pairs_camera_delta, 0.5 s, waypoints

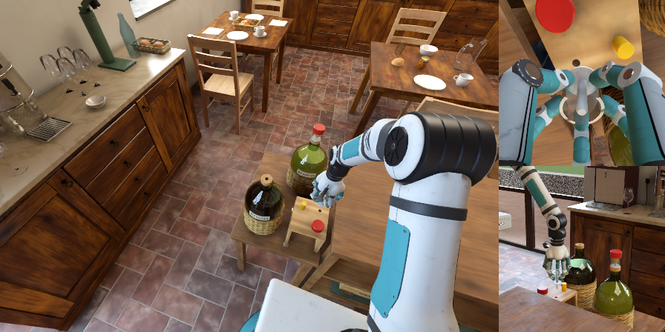R 302 129 914, 0 64 77, 1 -77 64, 35, tips 0 -26 145, 25 -8 145, 15 21 145, -15 20 145, -24 -8 145. Camera 1041, 0 -64 -77

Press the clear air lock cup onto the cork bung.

position x=-143 y=-111 z=-97 rotation rx=-0.2 ry=+0.0 rz=+0.0 grip=-15 thumb thumb_x=+0 thumb_y=+20 thumb_z=-11 index index_x=-29 index_y=+9 index_z=-18 middle middle_x=-17 middle_y=-23 middle_z=-16 ring ring_x=+18 ring_y=-23 ring_z=-17 little little_x=+27 little_y=+8 little_z=-17
